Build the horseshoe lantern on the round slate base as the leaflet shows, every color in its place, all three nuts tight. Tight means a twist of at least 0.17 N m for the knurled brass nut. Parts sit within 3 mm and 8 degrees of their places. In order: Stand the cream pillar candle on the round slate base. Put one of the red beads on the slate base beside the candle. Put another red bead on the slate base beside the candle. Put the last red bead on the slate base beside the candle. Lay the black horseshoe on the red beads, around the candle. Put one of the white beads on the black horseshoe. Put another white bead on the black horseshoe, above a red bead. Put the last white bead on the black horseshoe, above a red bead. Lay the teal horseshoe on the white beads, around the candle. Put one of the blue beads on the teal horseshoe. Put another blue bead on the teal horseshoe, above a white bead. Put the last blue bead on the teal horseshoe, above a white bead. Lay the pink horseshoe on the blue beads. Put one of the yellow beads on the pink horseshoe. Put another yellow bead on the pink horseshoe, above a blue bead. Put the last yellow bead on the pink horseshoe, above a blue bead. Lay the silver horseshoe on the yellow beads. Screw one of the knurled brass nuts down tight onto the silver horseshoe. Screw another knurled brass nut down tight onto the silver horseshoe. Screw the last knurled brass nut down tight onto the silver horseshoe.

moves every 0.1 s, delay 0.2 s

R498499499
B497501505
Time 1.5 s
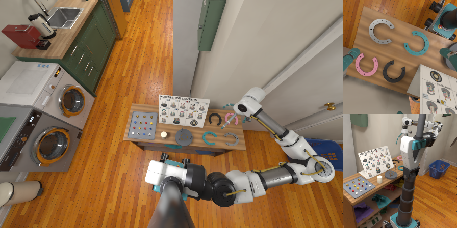C565 R600710334500600500403500524175t500404700i583548700m417548700e639644251

B488504518
R498498499 B476507535
B466509551
B459511561
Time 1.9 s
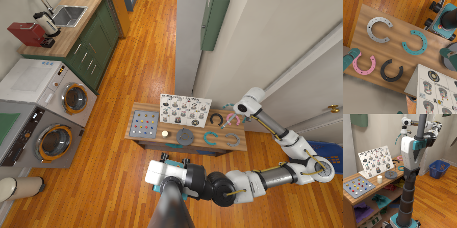C565 R599711333499600500403499524175t500404700i583548700m417548700e637644251

B455512566
B456511565
B461510558
B469508546
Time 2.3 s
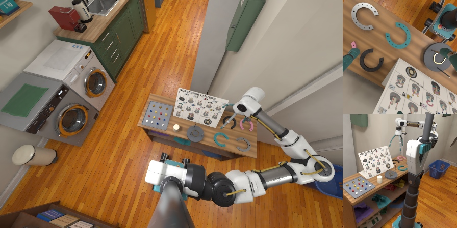C565 R600710334500600500403500524175t500404700i583548700m417548700e640644252

B479505531
B491502514
hold
hold
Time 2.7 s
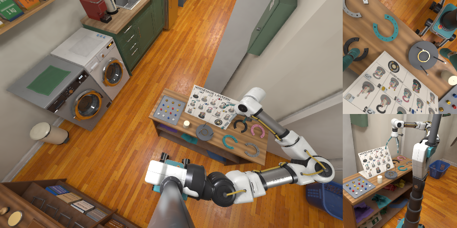C565 R602710334500600500403500524175t500404700i583548700m417548700e642644251

hold
hold
hold
hold
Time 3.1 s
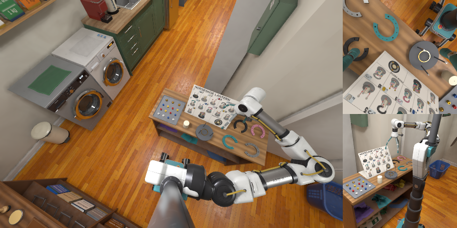C565 R601711334500600500403500524175t500404700i583548700m417548700e639644251

hold
hold
hold
hold
hold
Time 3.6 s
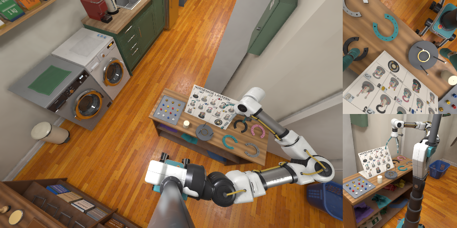C565 R600710334500600500403500524175t500404700i583548700m417548700e639644251

R498498499e500506498
Re500510499
R499498499e500512498
Re500512499
Re500514499
R498498499e500516499
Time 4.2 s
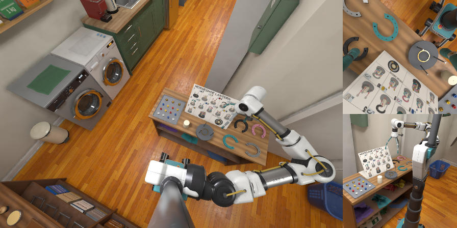C565 R600706334500600500403500524175t500404700i583548700m417548700e639643251

Re499517500
Re499518501
Re499518501
Re499519501
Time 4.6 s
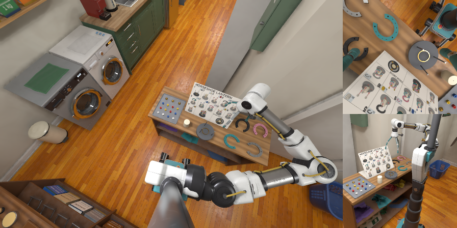C565 R600699333500600500403500524175t500404700i583548700m417548700e639641251

Re499519502
Re499519502
Re499517503
R499499499e500516502
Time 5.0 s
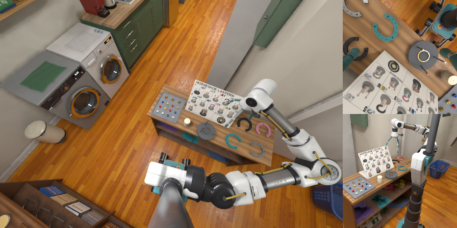C565 R600690331500600500403500524175t500404700i583548700m417548700e638638250

Re500514501
hold
Re500509500
R498499500
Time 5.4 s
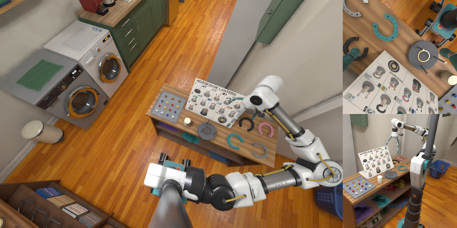C565 R599683329500600500403500524175t500404700i583548700m417548700e637635249

hold
hold
hold
R489491500t500502500i498499500m502499500
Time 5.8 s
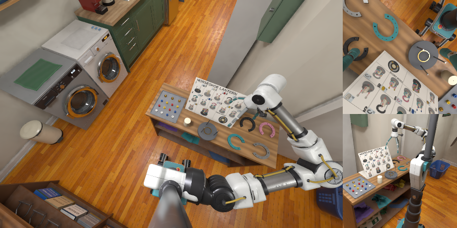C565 R599680328500600500403500524175t500404700i583548700m417548700e636634249

R477484503t500508500i493496500m507496500
R457484507500504499500t500512500i490494500m510494500
R440493510500509500500t500511500i490495500m510495500
R429504512500516500500t500511500i491495500m509495500e483483535
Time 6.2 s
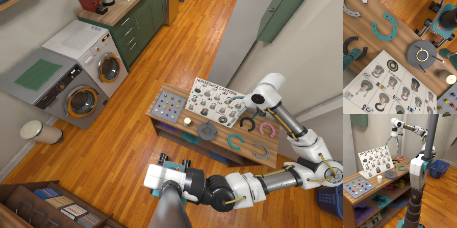C565 R594677329500600500403500524167t500410700i578545700m422545700e634631253

R427513513500521500500t500511500i491495500m509495500e481485537
R428520512500526500500t500511500i491494500m509494500e479487538
R431526511500528501500t500511500i491494500m509494500e478490537
R433531511501530501500t500511500i491494500m509494500
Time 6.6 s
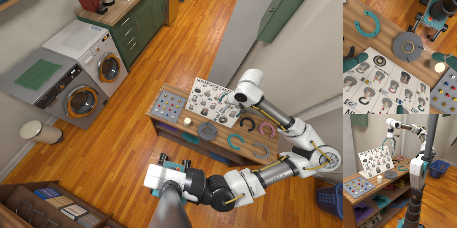C565 R571679333501600500410501543137t500426700i565538700m435538700e627625267

R435535510501531501500t500511500i490495500m510495500
R439541510501532501500t500511500i490495500m510495500
R444546509500532501500t500511500i490495500m510495500
R452554508500531501500t500511500i490494500m510494500e477512534
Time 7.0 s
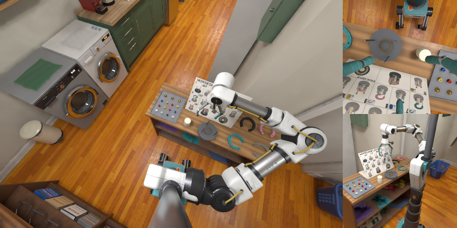C565 R548691337501600500431501572108t500440700i553530700m447530700e617622282

R461559506501529501500t500501500i499499500m501499500e480517530
R473561503501526501500t500512498i485491498m515491498e486521523
R484556501501522501500t500502500i498499500m502499500
R492545500501515501500t500503500i496498500m504498500
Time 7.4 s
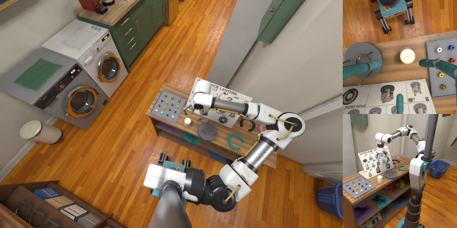C565 R533710339501600499462501592089t500450700i544525700m456526700e609627294

R496531499501508500500i503502501m497502501
R498517499
hold
hold
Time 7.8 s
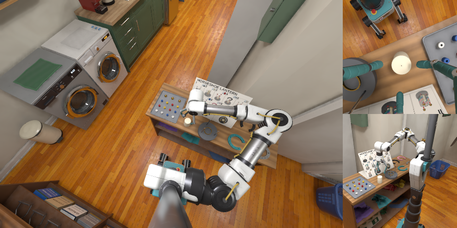C565 R530725339500600500478500598078t500455699i539523700m461523700e608633297

hold
hold
R499499499
R498499499
R498498498
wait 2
